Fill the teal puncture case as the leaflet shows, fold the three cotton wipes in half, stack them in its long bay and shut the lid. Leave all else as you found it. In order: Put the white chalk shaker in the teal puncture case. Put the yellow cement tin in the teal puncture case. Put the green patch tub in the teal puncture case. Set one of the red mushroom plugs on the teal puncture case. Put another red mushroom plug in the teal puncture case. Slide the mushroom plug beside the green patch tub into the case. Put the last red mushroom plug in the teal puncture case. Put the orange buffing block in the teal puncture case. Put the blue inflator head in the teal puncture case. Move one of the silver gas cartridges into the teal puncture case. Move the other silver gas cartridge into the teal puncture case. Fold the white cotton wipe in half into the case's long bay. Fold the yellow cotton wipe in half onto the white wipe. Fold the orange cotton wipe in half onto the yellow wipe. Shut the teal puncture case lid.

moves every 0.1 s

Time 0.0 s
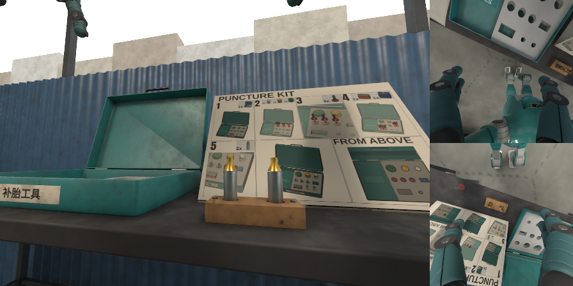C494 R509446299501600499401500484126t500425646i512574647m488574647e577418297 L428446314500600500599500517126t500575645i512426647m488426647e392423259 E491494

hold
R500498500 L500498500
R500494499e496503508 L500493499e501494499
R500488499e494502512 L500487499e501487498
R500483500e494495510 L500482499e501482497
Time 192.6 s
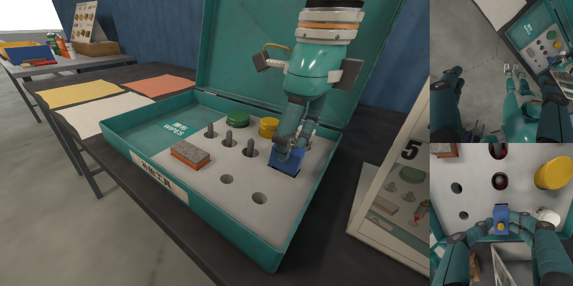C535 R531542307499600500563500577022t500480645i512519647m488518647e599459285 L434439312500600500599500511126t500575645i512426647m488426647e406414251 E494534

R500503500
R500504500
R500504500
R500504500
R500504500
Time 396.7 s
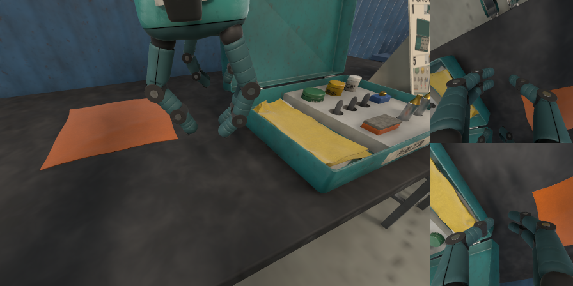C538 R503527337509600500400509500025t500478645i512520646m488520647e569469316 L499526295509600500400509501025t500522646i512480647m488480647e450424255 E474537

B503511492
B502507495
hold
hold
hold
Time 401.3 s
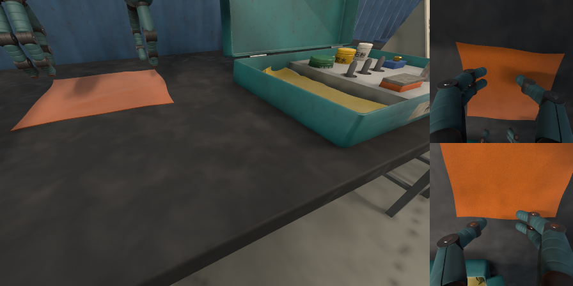C538 R466523356501600499457501590050t500466645i512533646m488533647e532471322 L423520335500600500457500590049t500534646i512467647m488467647e414441264 E474537

R493520504500504501500 L491515508
R497516502 L497511504500501500500
R499509501 L500506501
hold
hold
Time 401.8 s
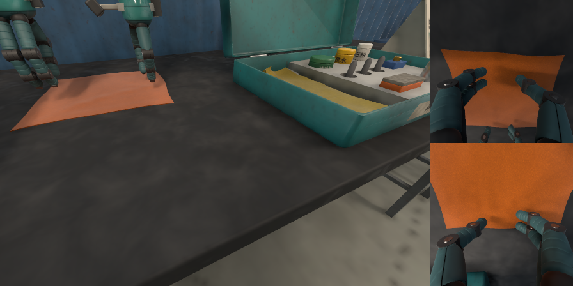C538 R464530357500600499460501592050t500466645i512533646m488533647e529474321 L421525337499600500460500592049t500534646i512467647m488467647e415446266 E474537

hold
R500503500
R499506500500501500500
R498508500
R498507500
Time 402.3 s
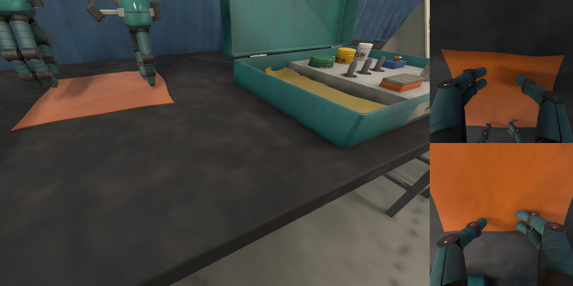C538 R464532357500600499461501592050t500466645i512533646m488533647e528475320 L421525337499600500460500592049t500534646i512467647m488467647e415446266 E474537

hold
R500501500
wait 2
R500501500
R500503500
R500505500
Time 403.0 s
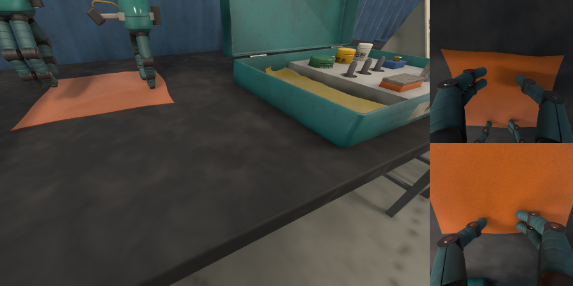C538 R463534357500600499461501592050t500466645i512533646m488533647e528475320 L420525337499600500460500592049t500534646i512467647m488467647e415446266 E474537

R500505500
R500505500
R501506500
hold
R501505500
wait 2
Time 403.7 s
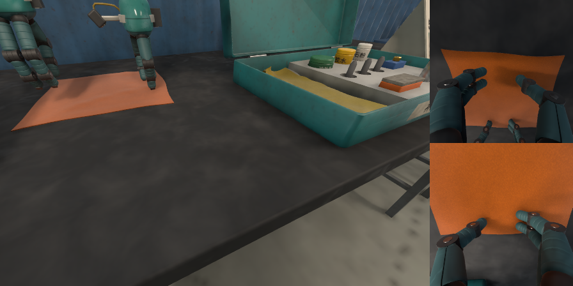C538 R463534357500600500461500592050t500466645i512533646m488533646e528476320 L421525337499600500460500592049t500534646i512467647m488467647e415446266 E474537

hold
Ri500501501
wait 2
Rt500505500i500495500m500496500
hold
Rm500495500
R500505500500500499500t500499500i500495500
Rt500499500i500495500
Ri500495500m500495500
R501504499i500495500m500495500
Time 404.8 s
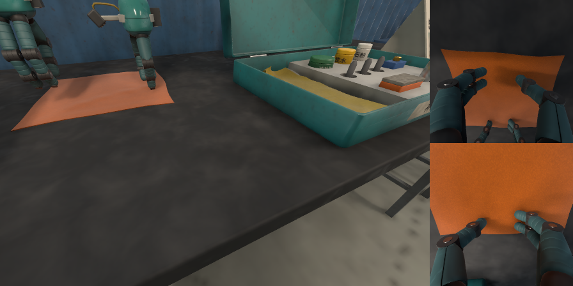C538 R463534357500600500461500592048t500465645i512530647m488530646e528476320 L421525337499600500460500592049t500534646i512467647m488467647e415446266 E474537

Ri500494500
R501505499m500495500
Ri500498500m500495500
Ri500499500m500495500
Rm500494500
R501506498m500499500
Rt500513497i500490497m500490497
Rt500525493i500480494m500480494
